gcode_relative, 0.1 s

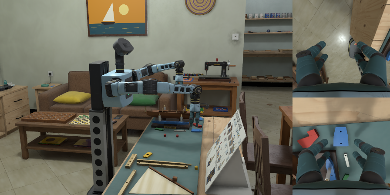R 600 -161 68, 0 0 -100, -5 -100 0, 61, tips 19 -39 131, 19 38 131, -19 39 131, -19 -39 131. L 440 395 161, 0 0 -100, 1 -100 0, 74, tips 19 45 131, 19 -45 131, -19 -45 131, -19 45 131. Base. Camera 694 -2080 687, -21 95 -23, 98 21 -2

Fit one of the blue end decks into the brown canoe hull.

T1 G91 G1 X-0.1 Y0.3 Z-5.8 A0.0 B0.0 C0.0 S61.8
T2 G91 G1 X0.0 Y0.0 Z0.0 A0.0 B0.0 C0.0 S74.4
